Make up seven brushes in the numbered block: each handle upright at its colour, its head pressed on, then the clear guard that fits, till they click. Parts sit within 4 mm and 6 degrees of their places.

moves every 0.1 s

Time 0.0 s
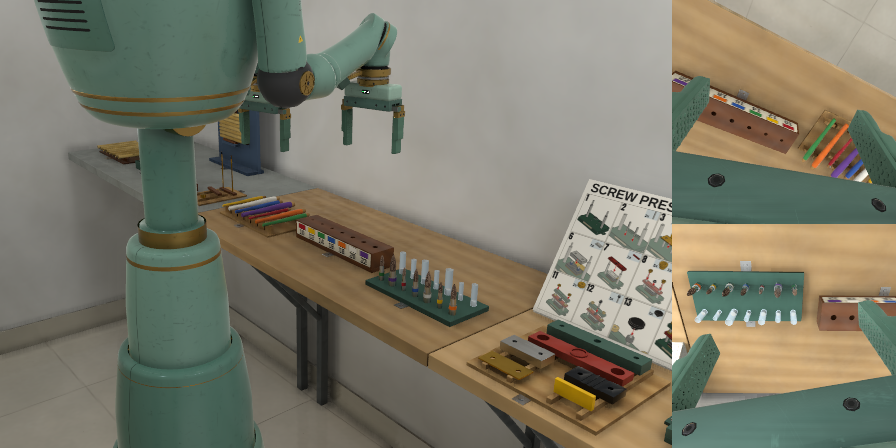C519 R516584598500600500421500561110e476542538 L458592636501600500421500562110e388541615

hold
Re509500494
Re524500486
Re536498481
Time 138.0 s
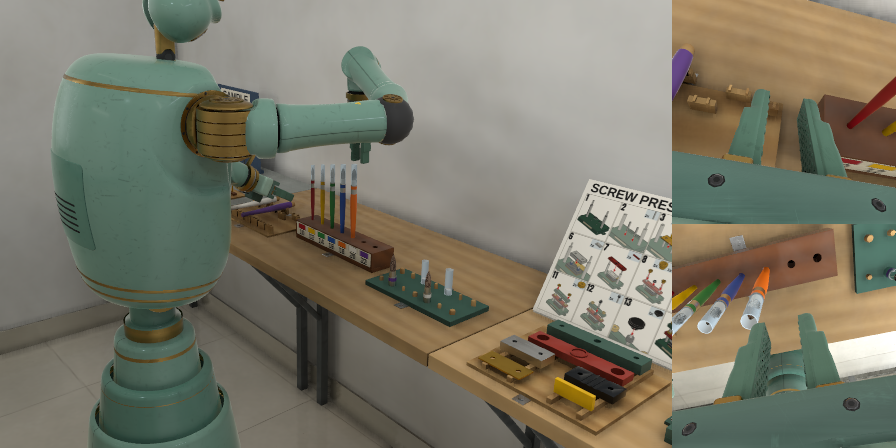C519 R513604647501600501563500422024e523566579 L464642703566553553562500421024e391581723

R527525450 L466502544481499525500e437459512
R527530448 L466501542480500526500e442465505
R527533448 L467502540479500526500e458470500
R528533448 L469503538478500526500e474478498
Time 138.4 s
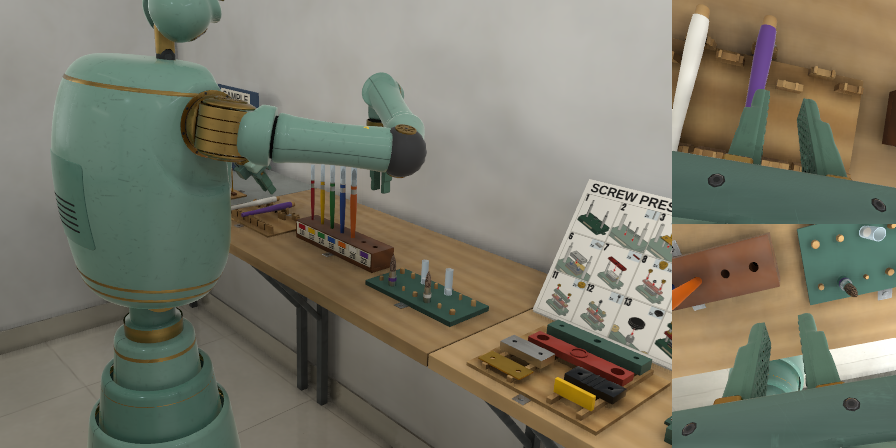C519 R525617625501600501563500422024e527576557 L450643721540585533562501422024e368566726

R528533448e494526448 L474506532478499526500e494487499
R528533447 L478510525478499527500
R528533447 L482514520479500528500
R528533448 L484514518479501527500
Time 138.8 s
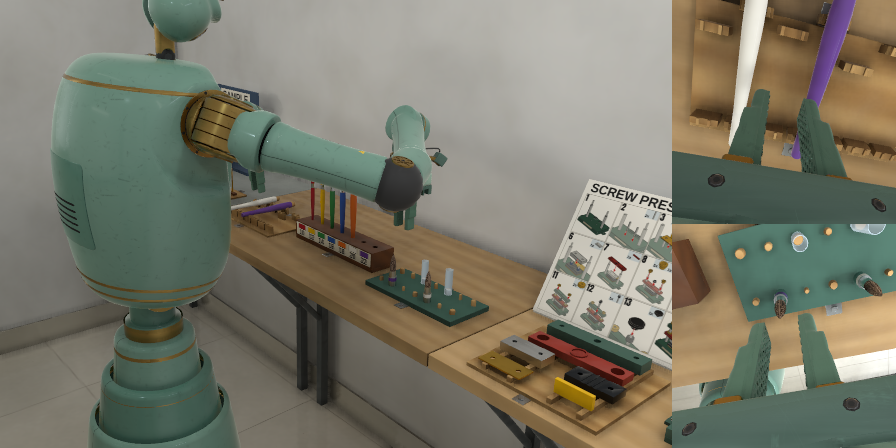C519 R537631604501600501563500422024e523585535 L442647731505600504562500422024e371562726

R527532450 L485514516479500526500
R525530453 L487511515480500525500
R519523463 L491508511485500519500e540519495
R513515475 L494505507490500513500e527519495
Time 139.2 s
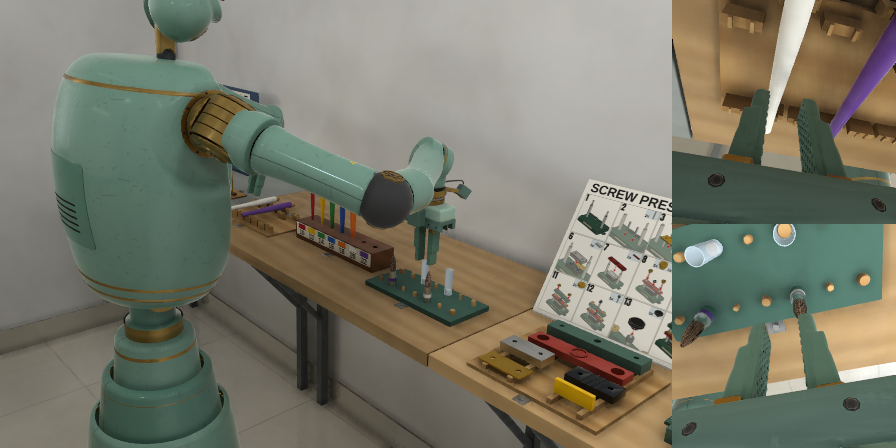C519 R546642586501600501563500422024e517587520 L437652737475595479562500422024e389567725

R506507487 L495503504495500507500e515511497
hold
hold
R500499500
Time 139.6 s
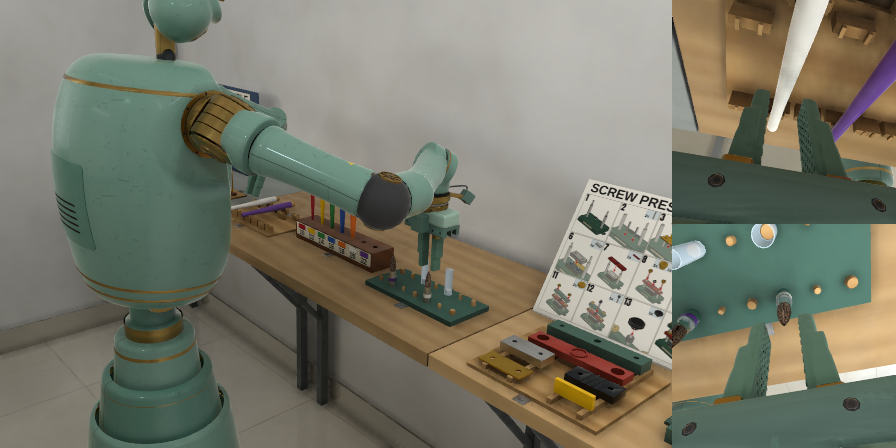C519 R547643584501600501563500422024e516587518 L436652738471593477562500422024e393570724

R500500500 L500501499
R500507500 L499505499
R499516500 L499511499
R499526500 L499517500
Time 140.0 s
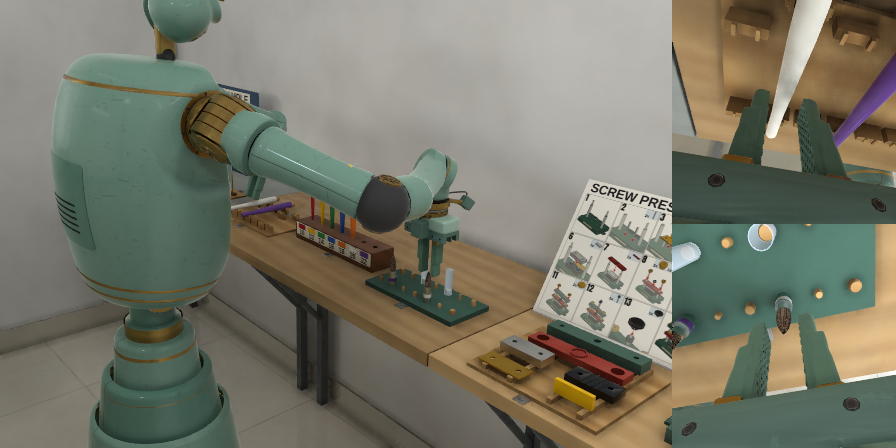C519 R547648584501600501562500422024e516589518 L436655738471593477562500422024e393571724

R499531500 L500520500
R500525499 L500516500
R500514499500500500500 L499509499
R500505500 L499503499
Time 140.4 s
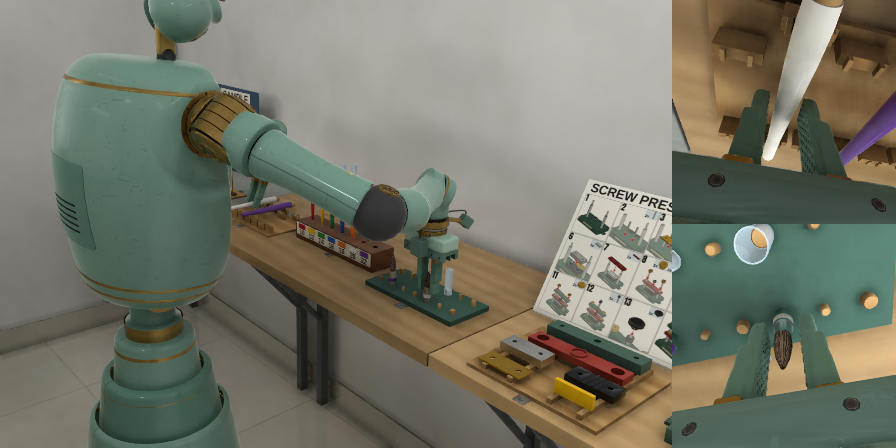C519 R547657584500600500563500422024e515593519 L436661738471593477562500422024e395575723

hold
hold
R499500499500500500476 L500500500500500500476
hold
hold
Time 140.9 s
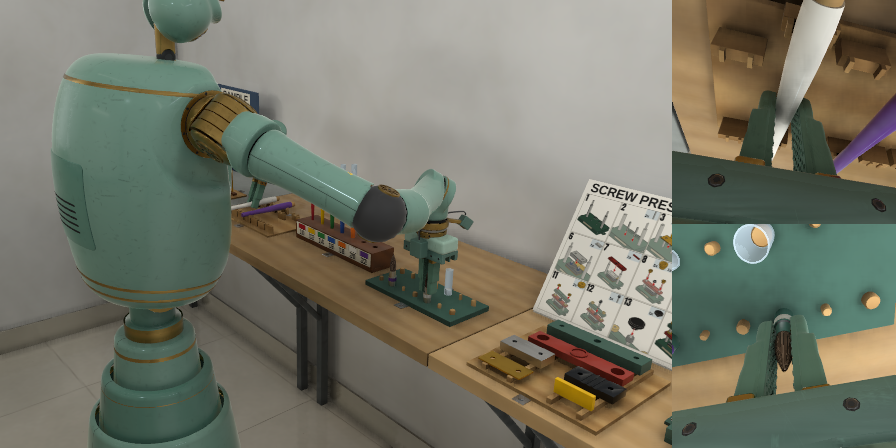C519 R547657584500600500563500422012e515593519 L436661738471593477562500422014e395576723

R500499500
L500499500
R500495500 L500496500
R500491500 L500492500
R499485500 L500485499501500499500
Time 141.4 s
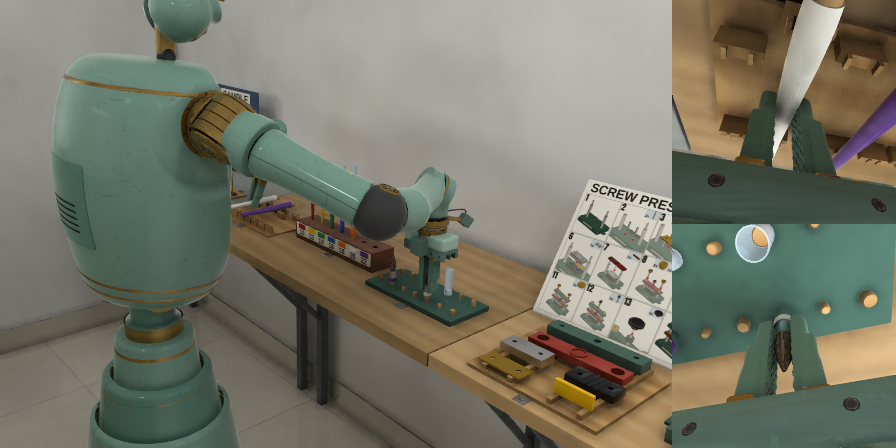C519 R547655584500600500563500422012e515593519 L436660738471593477562500422014e394575723

R499481502 L501479497503500497500
R498477508 L505476493507500492500e477478506
R497474515 L509476488512500485500e465474506
R496469525 L513475483517500479500e456478505
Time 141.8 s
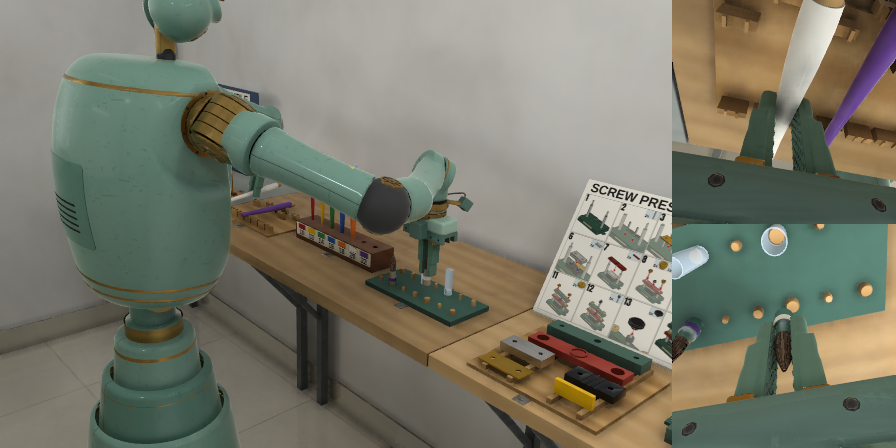C519 R547646587501600501563500422012e517590521 L438651735482598487562501422014e385566725

R494464533 L516475480520500475500e453484502
R493462537 L518475478521501473500
R493461538 L519474476521501473500
R493463537 L522478472521501473500
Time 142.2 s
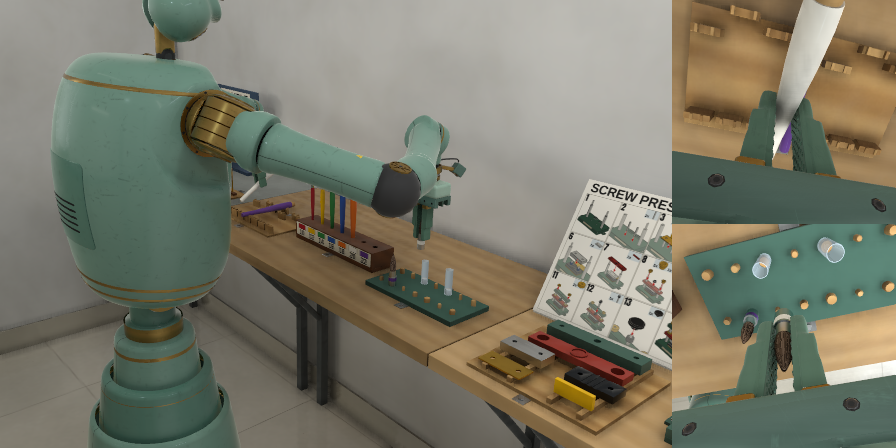C519 R544631602500600500563500422012e522586533 L445640726519597517562502422014e368562726

R494464535 L526481468521501473500
R496472527 L530486464522501472500
R497482517 L533488460522501472500
R498491508 L534489457521501472500
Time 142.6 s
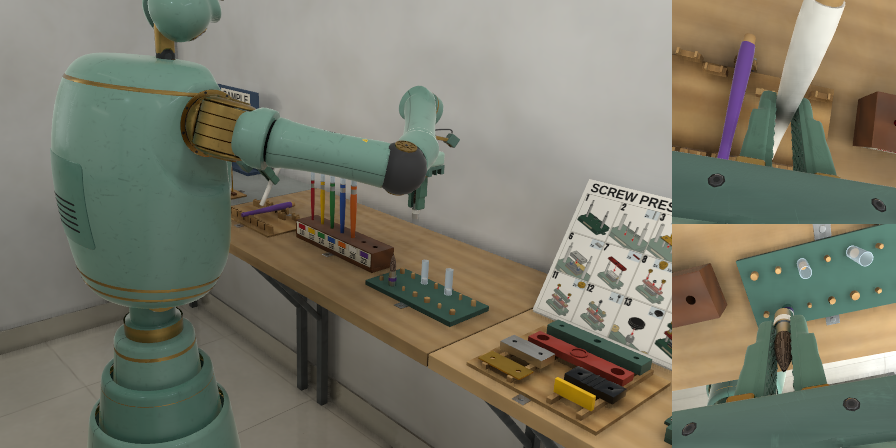C519 R542619614500600500563500422012e526580544 L457634712553573543562501422014e372568726

R499497502501500500500 L534489456521500473500
L536490453517500477500
R500500499 L538493449513500483500
L541497446508500491500e563544468
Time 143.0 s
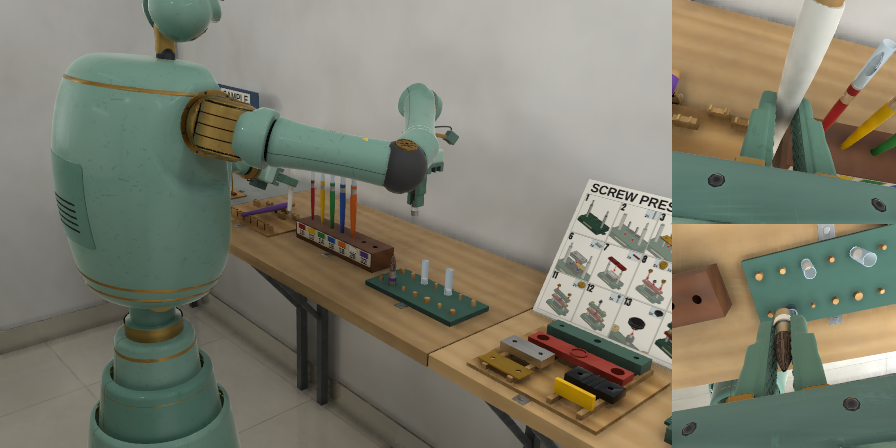C519 R542619614501600501563500422012e526580545 L472630693571542556562500422014e395587720

L544501444504500496500e561538461
L545502443e556531456
L544502443e551525451
L544502443e548518448
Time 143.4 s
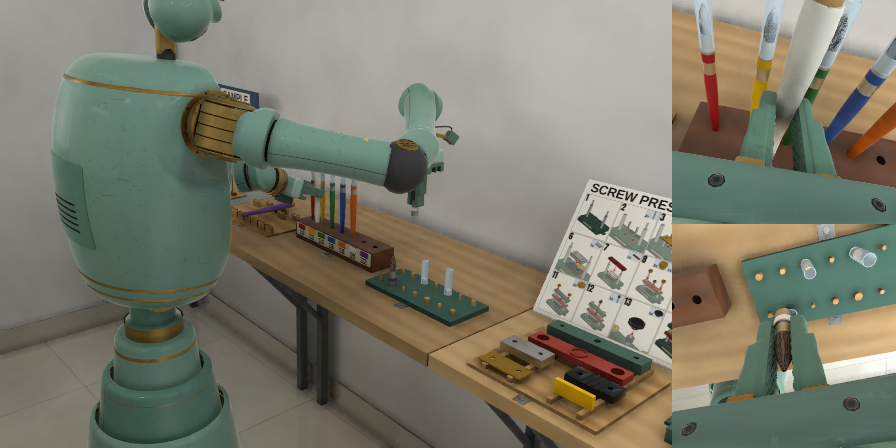C519 R542619614500600501563500422012e526580545 L490631669573537558562500422014e419601702

L544502443e544511446
L543503449e539502449
L540502458
L533503477
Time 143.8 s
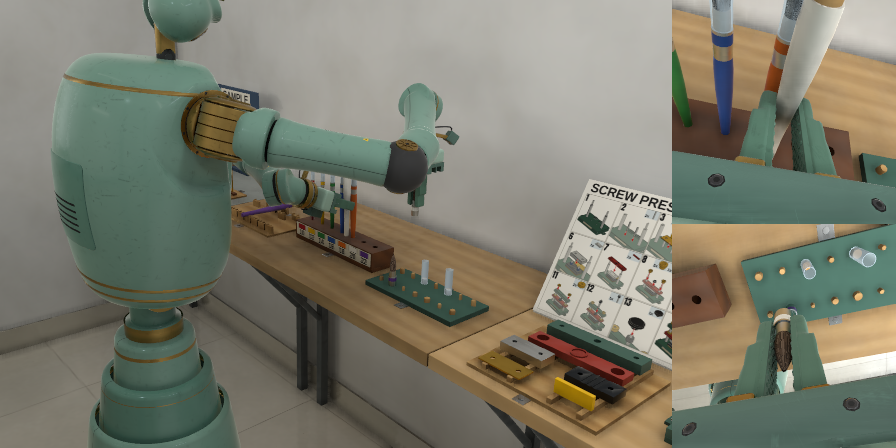C519 R542619614500600501563500422012e526580545 L508632648573537558563500422014e435603680

L526503495
L518504505
L511503507
L505501505
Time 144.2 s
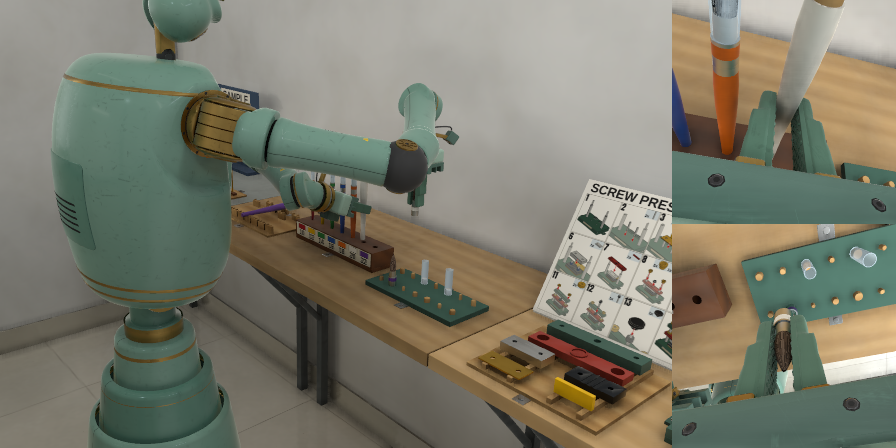C519 R542619614500600501563500422012e526580545 L517633648573537558562500422014e439599677

hold
hold
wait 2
L499501500
L499503501
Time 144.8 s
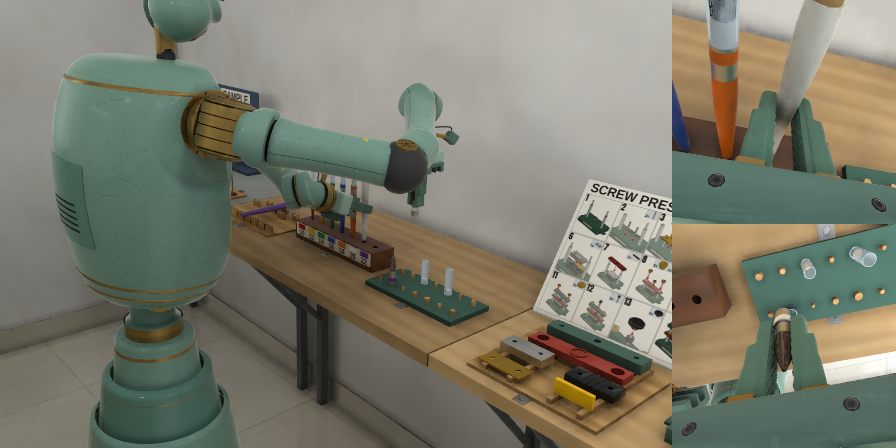C519 R542619614500600501563501422012e526580545 L517633648573537558562500421014e439599677

L499505501
L500505500
L500505499
L499505499
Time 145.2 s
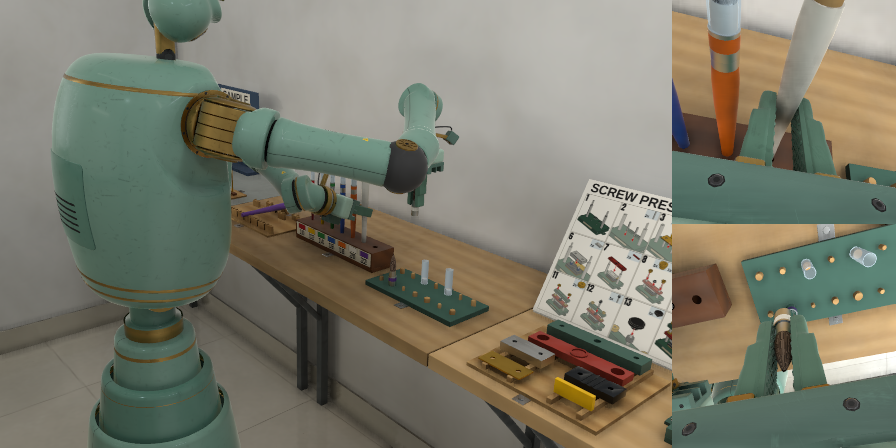C519 R542619614500600501563500422012e526580545 L517635649573537558562500422014e439599677

L499506500
L499506500
L499506500
L499505500
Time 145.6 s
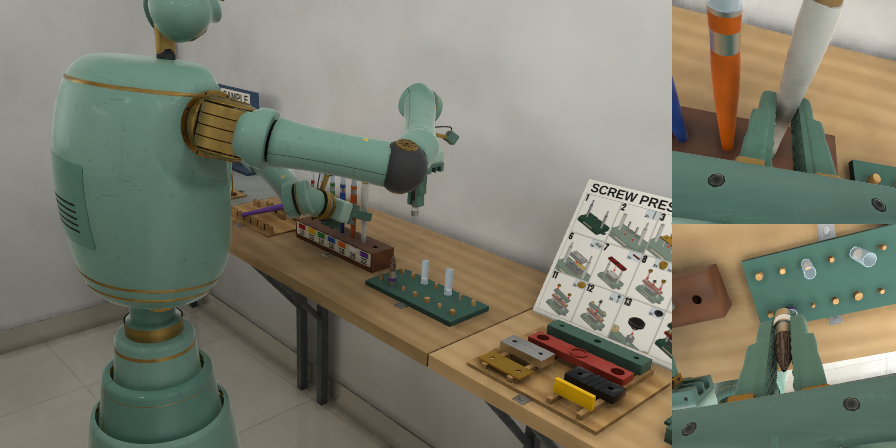C519 R542619614500600501563500422012e526580545 L517638649573537558562500421014e439600676

L500505500
L500505500
L499505500
L499505500
